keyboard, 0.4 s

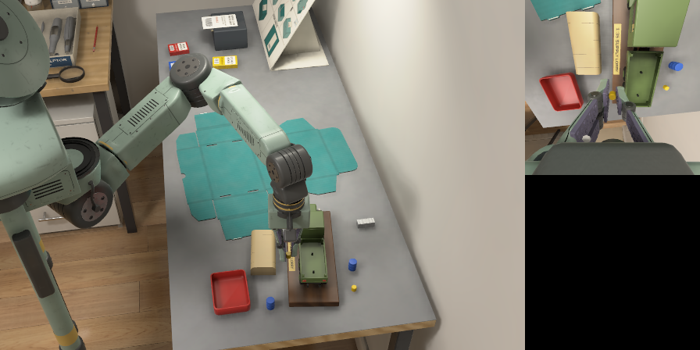R 37 1076 883, 0 100 0, 100 0 0, 11. Base. Camera 1183, -1 69 72, 100 2 0

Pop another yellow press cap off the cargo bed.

> a36 f65 s20 x11
